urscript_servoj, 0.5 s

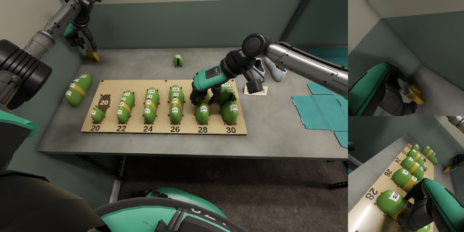R joints 79 23 -83 85 102 -63 -54, 447 61 43, -1 0 -100, -30 95 0, 21, tips 14 21 124, 14 70 126, 6 45 63, -11 43 56, -22 42 51. L joints 67 48 -42 45 23 -83 78, 575 618 57, 0 -1 -100, -3 -100 1, 34, tips 15 -13 124, 15 -81 125, 6 -44 74, -10 -40 66, -21 -39 60. Torso joints 241. Base. Head 20 51. Camera 124 26 466, 48 22 -85, 34 -94 -4
servoj([1.3724, 0.4052, -1.4560, 1.4910, 1.7866, -1.1042, -0.9376]) # right
rq_move(198) # right
set_thumb([0.014, 0.021, 0.124]) # right
set_index([0.014, 0.070, 0.126]) # right
set_middle([0.006, 0.045, 0.063]) # right
set_ring([-0.011, 0.043, 0.056]) # right
set_little([-0.022, 0.042, 0.051]) # right
servoj([1.1634, 0.8333, -0.7326, 0.7880, 0.4060, -1.4549, 1.3650]) # left
rq_move(164) # left
set_thumb([0.015, -0.013, 0.124]) # left
set_index([0.015, -0.081, 0.125]) # left
set_middle([0.006, -0.044, 0.074]) # left
set_ring([-0.010, -0.040, 0.066]) # left
set_little([-0.021, -0.039, 0.060]) # left
set_torso([0.241])
set_base([0.000, 0.000, 0.0000])
set_head([0.3514, 0.8928])

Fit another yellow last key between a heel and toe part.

servoj([1.4263, 0.4699, -1.4176, 1.6083, 1.7801, -1.1241, -0.7987]) # right
rq_move(178) # right
set_thumb([0.015, 0.018, 0.124]) # right
set_index([0.015, 0.076, 0.126]) # right
set_middle([0.006, 0.044, 0.069]) # right
set_ring([-0.009, 0.040, 0.061]) # right
set_little([-0.022, 0.041, 0.055]) # right
servoj([1.1440, 0.8053, -0.7366, 0.7359, 0.3919, -1.4061, 1.3769]) # left
rq_move(238) # left
set_thumb([0.015, -0.026, 0.125]) # left
set_index([0.015, -0.068, 0.125]) # left
set_ring([-0.010, -0.040, 0.065]) # left
set_base([0.000, 0.000, 0.0002])
set_head([0.3506, 0.8905])
